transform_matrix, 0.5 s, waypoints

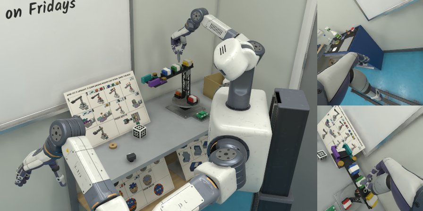R 338 -697 390, -4 -4 -100, 99 -16 -4, 3, tips 15 35 124, 16 60 125, 7 45 63, -10 43 55, -22 42 51. L 599 309 332, 0 0 -100, -100 0 0, 96, tips 15 12 123, 21 -106 124, 4 -106 125, -13 -107 122, -28 -104 102. Base. Camera 121 1047 1039, 16 -86 -48, -98 -19 1
right matrix: 0.155 0.987 -0.043 0.338 0.987 -0.157 -0.037 -0.697 -0.043 -0.037 -0.998 0.390; gripper: 0.003; thumb: 0.015 0.035 0.124; index: 0.016 0.060 0.125; middle: 0.007 0.045 0.063; ring: -0.010 0.043 0.055; little: -0.022 0.042 0.051
left matrix: 0.000 -1.000 0.000 0.599 -1.000 0.000 -0.001 0.309 0.001 0.000 -1.000 0.332; gripper: 0.096; thumb: 0.015 0.012 0.123; index: 0.021 -0.106 0.124; middle: 0.004 -0.106 0.125; ring: -0.013 -0.107 0.122; little: -0.028 -0.104 0.102
base: 0.000 0.000 0.000

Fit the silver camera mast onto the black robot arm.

right matrix: 0.141 0.989 -0.045 0.327 0.989 -0.144 -0.047 -0.752 -0.053 -0.038 -0.998 0.350; gripper: 0.000; thumb: 0.017 0.050 0.119; index: 0.017 0.046 0.120; ring: -0.010 0.044 0.055
left matrix: 0.000 -1.000 0.000 0.599 -1.000 0.000 0.000 0.309 0.000 0.000 -1.000 0.332
